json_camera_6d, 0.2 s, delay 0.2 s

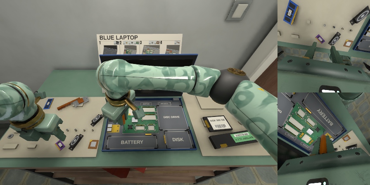R -60 100 453, -1 67 74, -52 62 -58, 16. L -300 159 433, 0 68 73, 100 2 -3, 47. Base. Head -1 47. Camera 508, 0 -68 -73
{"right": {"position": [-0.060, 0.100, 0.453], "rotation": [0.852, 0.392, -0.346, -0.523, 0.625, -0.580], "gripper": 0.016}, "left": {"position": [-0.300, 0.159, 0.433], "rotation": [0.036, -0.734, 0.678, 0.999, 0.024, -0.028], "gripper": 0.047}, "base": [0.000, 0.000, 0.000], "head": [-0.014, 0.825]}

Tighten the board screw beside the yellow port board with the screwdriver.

{"right": {"position": [-0.061, 0.105, 0.459], "rotation": [0.782, 0.468, -0.411, -0.623, 0.577, -0.528], "gripper": 0.010}, "left": {"position": [-0.300, 0.159, 0.434], "rotation": [0.036, -0.734, 0.678, 0.999, 0.024, -0.027], "gripper": 0.047}, "base": [0.000, 0.000, 0.000], "head": [-0.016, 0.826]}
